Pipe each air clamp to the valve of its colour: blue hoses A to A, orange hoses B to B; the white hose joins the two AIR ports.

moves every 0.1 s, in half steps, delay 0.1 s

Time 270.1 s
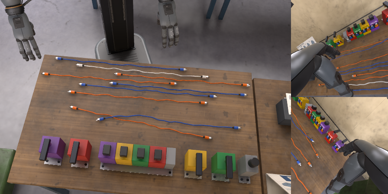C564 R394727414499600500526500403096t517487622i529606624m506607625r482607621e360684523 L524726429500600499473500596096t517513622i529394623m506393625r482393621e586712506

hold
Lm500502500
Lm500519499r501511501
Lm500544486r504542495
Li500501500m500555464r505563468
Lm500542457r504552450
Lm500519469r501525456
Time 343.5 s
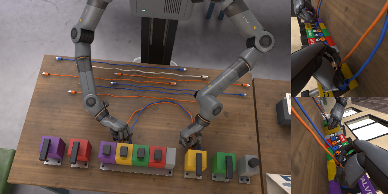C564 R482797334521569430585452479002t517532607i525556609m506545563r486543557e433763454 L558797327517568429598483508001t515467606i525445609m506455564r486457557e629736427

Lr500500499
R501498486
hold
hold
L493500489
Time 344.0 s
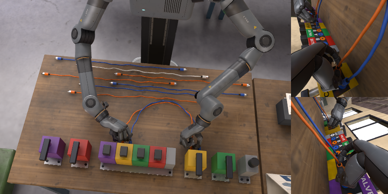C564 R482798334522569431586452480001t514533607i525556609m506545563r486543556e433763453 L559797327517568429598483507000t512466605i525445608m506455564r486457556e629736426

hold
Lt508479489i498521483
L494500495t502494498i499507496
L494500498t500501500i500499500
L494500498i500498500
L498502499t500501500i500498500
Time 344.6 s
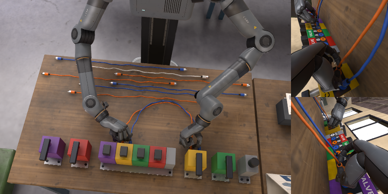C564 R482798334522569431585452480001t514533607i525556609m506545563r486543556e433763453 L558797327517568428598483507000t512467606i525445609m506455564r486457556e629736427

L502502504503498500500t500502500i500498500
L505502509t501507501i501492499m500501502r500501502
L506502505503498500500t504507501i501491499m500501506r500502506
R501494486 Lt504503501i500494500m500500506r500503507
L502502497t503499501m500500506r500502506
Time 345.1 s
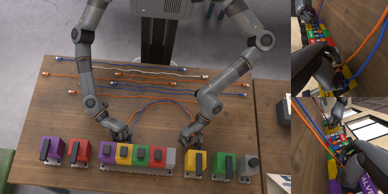C564 R482798334522569431585452480000t514534607i525556609m506545563r486543556e433763453 L559797328518569430598483508012t514474607i526435608m506456567r487459560e630736427

L501502498500500500500t502498501m500500505r500500505
Li500501500m500501504
Rt511531480 Lt501499500m500500503
L501504496r500500501
R500494487
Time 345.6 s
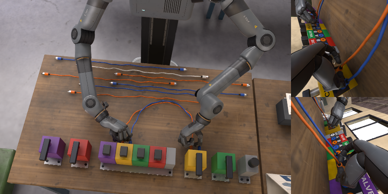C564 R482798334522569431585452480000t514534607i525556609m506545563r486543556e433763453 L559797329518569429598483508010t517472608i526435609m506456574r487459566e630736428

hold
R500496487 L498504496t500496500i499505500
L499506494
L502506494i499505500
Lt500498500i499505500
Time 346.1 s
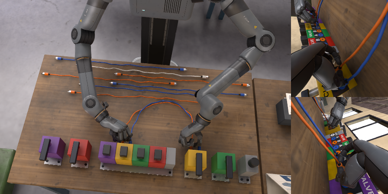C564 R482798334522569431585452480001t515533607i525556609m506545563r486543556e433763453 L559797328518569429598483508004t517469608i525440609m506456575r487460566e630736427

Li499505500
Lt500501500i500500499
L501502496t501496497i499505496m500500499r500500499
Lt502489494i499510493m500500497r500500497
Lt503485492i499514491
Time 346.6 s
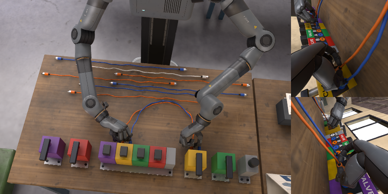C564 R482798334522569431585452480001t515533607i525556609m506545563r486543556e433763453 L559797328518569429598483508002t517468607i525443608m506456574r487460566e630736427

Lm500500497r500500497
L499500494t503485493i499515491m500500497r500500497
L498498493t503487495i499514493m500500497
L496498492t502489496i499512494m500500497r500500497
L497498490t503487494i499513492m500500497r500500497
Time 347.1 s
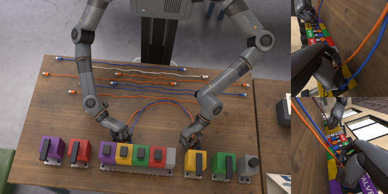C564 R482798334522569431586452480001t515533607i525556609m506545563r486543556e433763453 L559797328518569430598483508001t517467607i525443609m506456570r487460562e630736427

Lt503485493i499514491m500500497
Lt503484493i499515490m500500497r500499498
Rt511531478i498471472 Lm500500497r500499498
hold
Lm500499498r500499499
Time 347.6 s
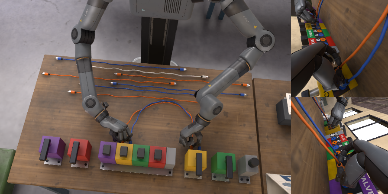C564 R482798334522569431586452480001t515533607i525556609m506545563r486543556e433763453 L558797328518569430598483508001t517467607i525443609m506456564r487459558e629736427

hold
hold
hold
hold
hold
hold
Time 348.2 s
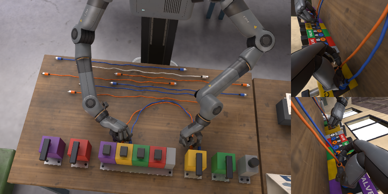C564 R482798334522569431586452480000t515534607i525556609m506545563r486543556e433763453 L558797328518569430598483508001t516467607i525443609m506455563r487458557e629736427

hold
hold
hold
hold
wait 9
L498502493500496500500t504482491i498519486m500500501r500499500
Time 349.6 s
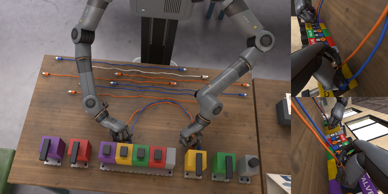C564 R482798334522569431585452480000t515534607i525556609m506545563r486543556e433763453 L559797328518569430598483508001t516467607i525443609m506455563r487458557e629736427

L496502492500494500500t506473483i498526477
L495502486t507470481i498527475
L496502482500498500500t508469480i498529474
hold
Li498529473
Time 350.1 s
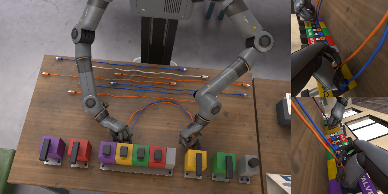C564 R482798334522569431586452480000t515534607i525556609m506545563r486543556e433763453 L558797328520569430598483511001t516467607i525443609m506455564r486457557e628738427

hold
Rt512531478
hold
R501498486499502492500 L499498482499502492500
R499498482498504483500 L499498479497504485500
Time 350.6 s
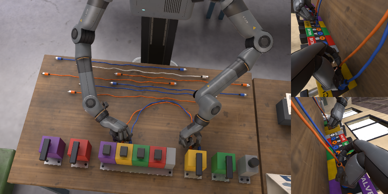C564 R482798334522569431586452480001t515534608i525556609m506545563r486543556e433763453 L558797328520569431598483512000t515465607i525443609m506455564r486457557e628738427

R500500477 L498498473497504488500
R501500470 L497500468
R499500469 L497500465
R498502470501500498500t505531478i498471474 Lt509471481i498528475m500500499
R496500482 L493500479
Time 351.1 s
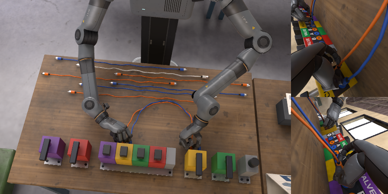C564 R483797332526566430582446479001t521533608i525556609m506545563r486543556e437764452 L559797326525566429596475510000t514465606i525444609m506455564r486457557e627737425

R496498492 L493498492
R498498493 L494498495
hold
hold
R497494488497494500500
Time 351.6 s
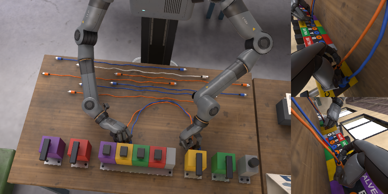C564 R483798332526567430581446478001t519534607i525556609m506545563r486543556e436765453 L559798326525566429596475510000t513464605i525444609m506455563r486457557e627737425

R495494484497488500500
R497494475
R499494466
R497492465
R495494471500500500500
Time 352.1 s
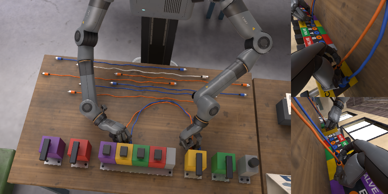C564 R482798331530566431582446483000t519534607i525556608m506545563r486542556e437763449 L559797326525566429596475511000t513464606i525444609m506455563r486457557e627737425

R498494480 L493498492
R497492490
R499492492
L493498492
R500492490 L493498492
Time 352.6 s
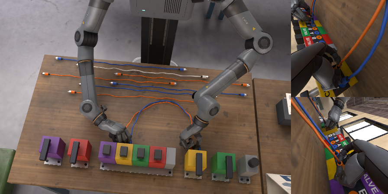C564 R482798331529566431582446483000t518534607i525556608m506545563r486542556e437763450 L559797326525567430596475510000t513464606i525444609m506455563r486457557e627737425

hold
hold
R501494486 L494502485500500500500
R501494483 L494504482500496500500
R500494490 L496504489
R501494498501500498500 L497502498
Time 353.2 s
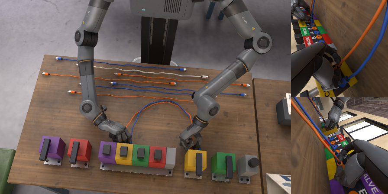C564 R482798331530566431582446483000t518534607i525556608m506545563r486542556e437763449 L559798326525566430596475511000t513464605i525444609m506455563r486457557e626738425

R500494503 L496502502
R501494506500500500500 L495502506
R502494504 L496502505
hold
hold
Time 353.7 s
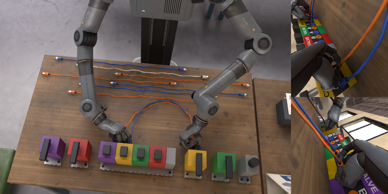C564 R482798332529567431582446482000t517534607i525556609m506545563r486542556e436764451 L559798326526566430596475513000t512464606i525444608m506455563r486457557e627738426

Rt504517491i499483489 Lt506484492i499516490
Rt501500500i500499500 Lt501500500i500500501
R502494504t500499500i500501500 Lt501503501i501491505
Rt500499500i500502500 Lt501504500i501492503
Rt500499499i500502499 Lt501502500i500495501
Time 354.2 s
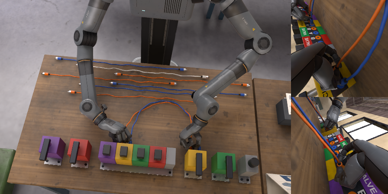C564 R482797332529566431582446483003t517532608i525557610m506545563r486542556e436764451 L559798327526567430596475512000t511465606i525447608m506455563r486457557e627738426

Rt500499499i500502499 Lt501503499i501496500
Rt501493499i501509499m500499504r500499504 Lt503509501i501489501m500501504r500501504
Rt501490501i501510500m500498507r500498506 Lt504513503i501486500m500502507r500501505
Rt501494500m500498507r500498507 Lt504507501i501491500m500501508r500501505
Ri500503500m500500506r500499506 Lt503502500i500497500m500500507r500501505
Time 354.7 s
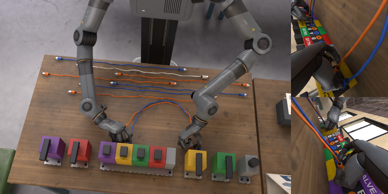C564 R482798332530566431582446483013t517525607i526565609m506544567r487541560e436764451 L559798327526566430596475512012t514474607i526434609m506456567r487458560e627738426

Rt500501500m500501505r500500504 Li500501500m500500505r500501504
R498498499 L499498502t501499500m500500503r500501504
R495492504m500500502r500500501 L496492505
R490484510r500500501 L494484511
R475474526500504500500 L496474528502496501500m500500501
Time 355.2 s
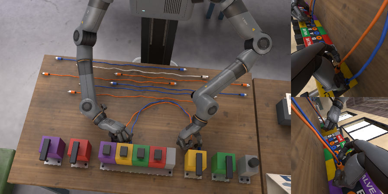C564 R482797332529566431582446483016t517524607i526568609m506544574r487540566e435763452 L558797327526567430596475512016t517476607i526431609m506456574r487459566e627738426

R456464547497510500500 L500464548503486500500
R441466563497522500500 L506462561503472500500
R436472566497538500500 L510470566506460499500
R434478568499550502500 L515480565503452500500
R436484566500554503500 L519486563500450500500
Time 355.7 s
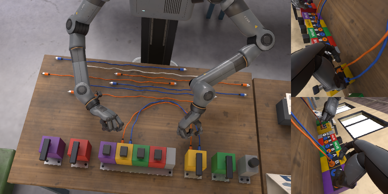C564 R469789345517566426579446470016t517524607i526568609m506544575r487540567e424763470 L560789340538569438592475529015t517476607i526431609m506456575r487459567e631739432

R436490566500556503500 L522490563497450500500
R437492565502554501500 L522492560492452501500
R437494565507554501500e440426547 L523496561489450501500
R437498565509554502500e445424531 L523500561488452503500
R436502566510554503500 L523504561485452503500
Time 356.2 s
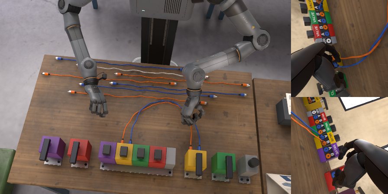C564 R451786363479567429555448435016t517524607i526568609m506544575r487540567e412752492 L566787357561567458570480568015t517476607i526431609m506456575r487459567e631748439

R437506565513554503500 L525506560484454505500
R437510565518554504500 L523508558482454506500
R438512563519554505500 L523512556481456508500e488530531
R441516560519552508500 L522516553477458510500e490526533
R442520559521552509500 L522520550476458512500
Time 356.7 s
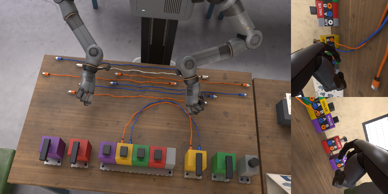C564 R433787381448574456517458411016t517524607i526568609m506544575r487540567e408744500 L573788374570567475536496593015t517476607i526431609m506456575r487459567e628756449

R444526555523550510500 L520528543477460513500
R448536551523550510500e523536487 L518534539478460516500
R459542539519540508500 L512536530480468512500
R474542523514524505500 L508534516488480509500
R487532510508512503500 L505524506495490504500
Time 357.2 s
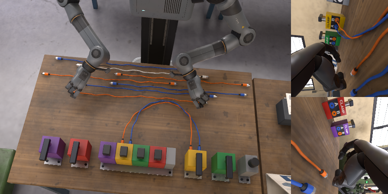C564 R418794397432573496478475406016t517524607i526568609m506544575r487540567e413751500 L578796386568572486500520598015t517476607i526431609m506456575r487459567e624763459

L500512503
L500504500500500500500
hold
hold
R502520501500498500500t500505500i500495500 L503516500500498500500t500496500i499505500
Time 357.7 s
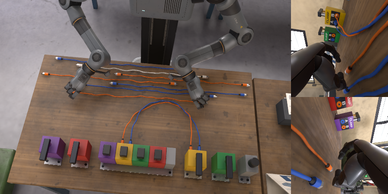C564 R417798399431572502474478406016t517524607i526568609m506544575r487540567e415753500 L578799386568573487495522597015t517476607i526431609m506456575r487459567e623765461

R505536504500494500500 L504534498500496500500
R503540502 L503538500t500496500
R500532500t500502500i500495500 L500532500i499505500
R500520500i500495500 L500520500t500498500i500505500
R502508501t500502500 L500512500
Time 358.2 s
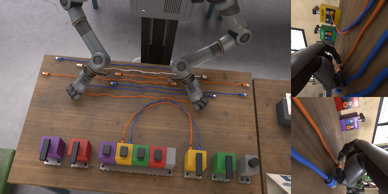C564 R417806399431572500476478405008t517529607i525563609m506544575r487540567e416754500 L579806386568572488494522597009t516472607i525437609m506456575r487459567e622766462

Rt501502501i500495500 Lt503497500i500505500
Rt501502501i500495500
Rt501503500 Lt503496500i500505500
Rt501502499i500498499 L503508500t503496500i500505500
R506496499t502508496i499492495m500500498r500500498 L501498498t503495500
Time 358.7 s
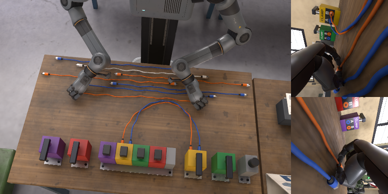C564 R417806399431572500476477406002t516531608i525557609m506544575r487540567e416755500 L579806386568573488494522597004t515470607i525442609m506456575r487459567e621766462

R515484494502498501500t503515493i499486491m500500497r500500497 L498486496500502500500t503500500i500501500e505494491
R538464481503486502500m500500497e492496484 L498470486498514499500t503492497i499506496m500500498r500500499
R559454470506474505500t502511496i499488494m500500497r500500497e488494473 L498458476498528499500t503485493i499513492m500500497r500500497
R576454461507464508500t502507498i499492496m500500497r500500497e490496464 L505456468500540500500t502487495i499511494
R587462453508458509500m500500497e493500457 L509458459500544500500t502490496i499509495m500500497r500500497
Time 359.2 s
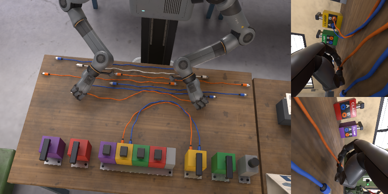C564 R423801396430572497483479404001t516533607i525557609m506544572r487540564e415754497 L578802384567572483501522597001t517468608i525444609m506456574r487459566e626762460

R590468449509454507500t502507497m500500497r500500497 L512464451500546500500t503488495i499511493m500500497r500500497
R592474447509452507500m500500497 L515470445499546502500t503487494i499513492m500500497r500500497
R591478444509452507500t502509496i499490494m500500497r500501497 L516474444500546503500t504485492i499514490m500500497r500500497
R591480444511454509500t503511495i499488492m500500497 L517476445500546503500t505483491i499516489m500500497r500500497
R590482443511454509500t503513494i499487491r500501498e504498430 L519480444499548502500t505482490i499517487m500500497
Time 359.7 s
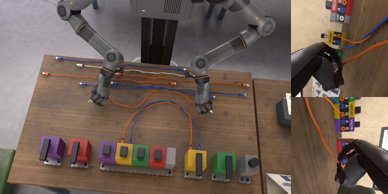C564 R449792381431567472528489405001t516533607i525557609m506544566r487541559e415755484 L581792369553573456544522587001t515467608i525444610m506456569r487459561e642743458

R590486443509452507500t504514493i499485490m500501498r500501498 L520484442499546502500m500500497r500499497
R589488440511452506500t504516492i499484488 L519486439499546502500m500500497
R589488440511452506500t504517492i499483488r500501499 L519486439500546500500t506482491m500499498
R589490438509452507500 L519488439500548500500m500499498r500499499
R588492436509452507500 L519490439500548503500
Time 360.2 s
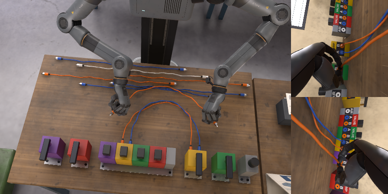C564 R473788364443565451566502425001t515533607i525557609m506545564r486542556e418755464 L585787353529572437576522561000t514467607i525444610m506456564r487458557e648726457

R587492433511452506500 L519494439500546503500
R583494433511454506500 L518498438500544500500
R579498427511454506500 L515498435500546500500
R572502427511456506500 L511500440500544503500
R548504438506468505500 L506502454500532503500
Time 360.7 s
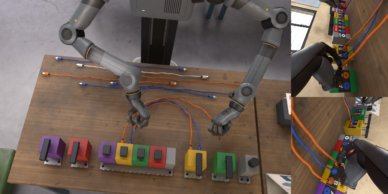C564 R495786348460567437589513456000t514535606i525556609m506545564r486543556e425748441 L588786338504572431594522528001t515467607i525444610m506455563r486458556e646729450

R521504460503484502500 L499504472500518500500
R505502481 L499500489t506484492i499516489
Rt507513494i499484489 Lt505488495i499512492r500499499
R499498502500500497500t506509497i499488492m500500499 Lt504492496i499509494
Rt505505498i499491494
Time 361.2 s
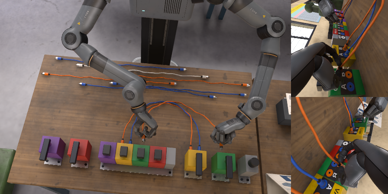C564 R504787336470568433595518475000t514535606i525556609m506545564r486543556e430743432 L589786329489572432597522508001t515467608i525444610m506455563r486457556e641732442

hold
Lr500500501
hold
R499502502502500501500 L499500502
R494512501507502501500 L500510500503502500500
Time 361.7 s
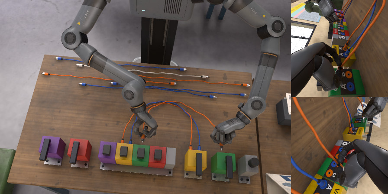C564 R504787336471569433595517475001t517533607i525556609m506545563r486543556e430743432 L589786329489573432597522509001t516468608i525444609m506455563r486457556e641732442

R490522500513504500500 L500524500504506501500
R487532500517506501500 L500534497506508499500
R485538496520506500500 L498540496508508499500
R485534491516504499500 L497536490
R487526485510504500500 L497528485503504500500
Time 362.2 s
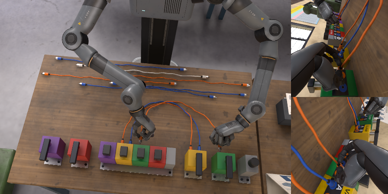C564 R501794336468576443594520474001t517532607i525556609m506545563r486543556e432742430 L589793329486576436598522505001t516468608i525444609m506455563r486457556e639734439

R491516485 L497514485
R497504488 L500504487
R497500490 L499500492
R499498492496498499500 L501498493
R498498493483492499500t502510497i499490494m500500501 L501498493494498501500
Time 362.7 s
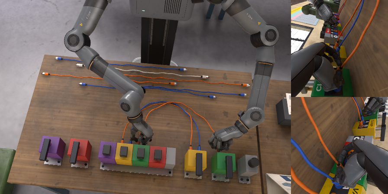C564 R499798333467579448594522473002t517532607i525556609m506545563r486543556e434741428 L588797326485576437598522503001t516468608i525444609m506455563r486457556e635737435

R498500496470488499500t502509497i499491494 L499500494492498501500t503489496i499510494
R498500496476490499500t501510497 L500502497493500499500t503487494i499512492
Rt502512495i499489492 Lt503485493i499514491
Rt502514494i499487491 Lt503484492i499515489
Rt503516493i499486490 Lt503482491i499517488
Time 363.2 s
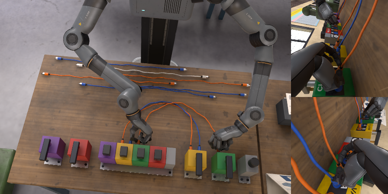C564 R499798333471570434596517477002t517532607i525556609m506545564r486543556e432745433 L588797325485573434598522502002t517468608i525444609m506455563r486457556e635738436

Rt503517492i499484489 Lt504481491
Rt504522489i499481485 Lt504478488i498520485r500501500
R499496494499496502500t506530481i498474477 L498498493499494502500t506469480i498527476m500500501
R499494492499494502500t506531480i498473476 L495498491499490502500t507468479i498528474
R498494486498494499500t507532479i498472474 L494500485t508468478i498529473
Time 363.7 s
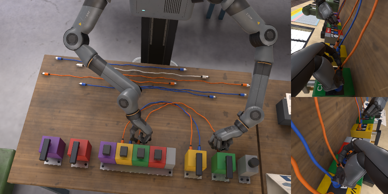C564 R499798333472569434596518477001t517532607i525556609m506545564r486543556e431745433 L588797325486573433598522504001t516468607i525444610m506455563r486457556e635738436

R499496482 L495500481500498500500
hold
R502500484
hold
hold
R501504483501496508500 L498500483
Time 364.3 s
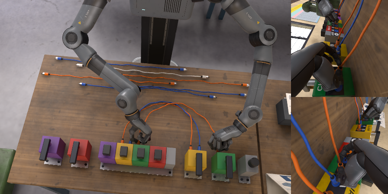C564 R499797332473569433596517479000t514534606i525556609m506545564r486543556e431744432 L588797325488573433597522507001t515467608i525444610m506455564r486457556e634739436

R500508480501494516500 L498500480500502500500
R500508474500496513500 L498502473
R501508470t509530480i498472475 L497504468
R501506470 L496502466
Ri498474478 L497504475
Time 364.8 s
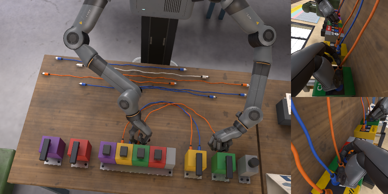C564 R498798331469567433595525481000t513534606i525555607m506545564r486543556e433742430 L588797323488573433597522506000t514466607i525444610m506455564r486457556e633739434

R504502482 L497502485
R506502492 L498500493
R506500492 L498500496
hold
hold
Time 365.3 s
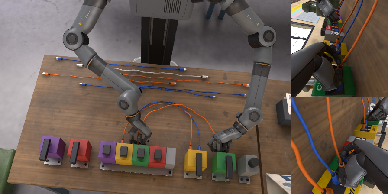C564 R498798331469567432595525481000t512535605i525553607m506545564r486543556e432742430 L588797323488573433597522506000t514466607i525444610m506455564r486457556e634739435

R508500493t508523487i498480485
R508500496t503508497i499492496
R505502496t500499500i500499500
R504500498501500498500t500499500i500501500
R503498502499506492500t500499499i500502499
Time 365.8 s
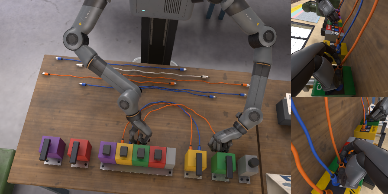C564 R498798331469567432595525481000t511533606i525554608m506545564r486543556e432743431 L588797323488573433597522506000t514466607i525444610m506455564r486457556e634739435

R502496507498512486500t500499500i500502499e495516516
R502498507499510489500t501495500i500506499m500500502r500499502
R499498504499504494500t504494501i501509500m500499505r500499505 L499500494
Rt505496501i501508501m500498507r500497506
Rt504500501i500504501m500499507r500498506
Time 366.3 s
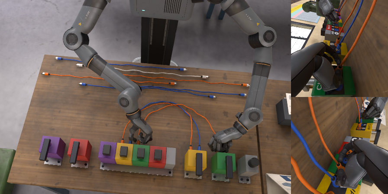C564 R499797333471569433595517475008t512528606i525561607m506545566r487542558e431745433 L588797323488573433597522506000t514466607i525444610m506455564r486457556e634739435

Rm500500506r500499505
Ri500499501r500500504
R500502497
R500504497t501500500m500500501
R500504497
